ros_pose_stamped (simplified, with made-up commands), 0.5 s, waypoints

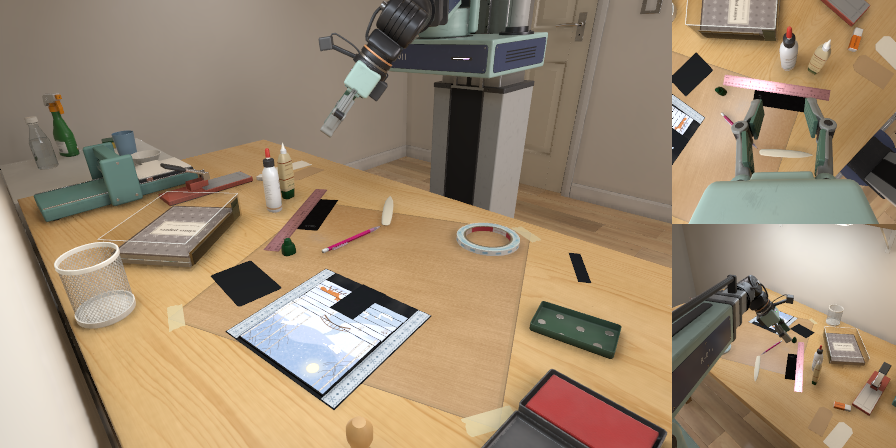R 624 165 189, 43 -43 -79, -71 -70 0, 53. Camera 1151 822 382, -56 -70 -44, -76 64 -5
pose: {position: {x: 0.6237, y: 0.1648, z: 0.1891}, orientation: {x: 0.873, y: -0.366, z: 0.298, w: 0.122}}
gripper: {position: 0.0528}

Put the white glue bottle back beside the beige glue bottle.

finished: true
